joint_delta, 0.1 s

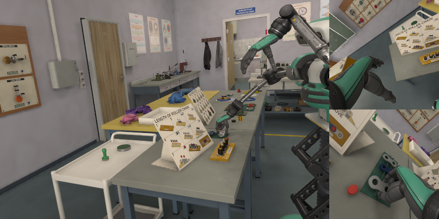R joints 75 66 -101 101 35 -47 77, 517 -332 21, 1 0 -100, 97 -25 1, 16, tips 15 24 125, 15 68 126, 6 44 74, -10 40 66, -21 39 60. L joints 96 68 -41 118 87 -110 44, 386 279 487, 0 0 -100, -100 0 0, 96, tips 15 12 123, 21 -106 124, 4 -106 125, -13 -107 122, -28 -104 102. Torso joints 298. Base. Camera 582 1341 584, 18 -96 -22, -98 -17 -9

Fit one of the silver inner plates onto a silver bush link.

R500500500500500500500484t502521494i503480493m500500497r500500497l500500498 B500500500
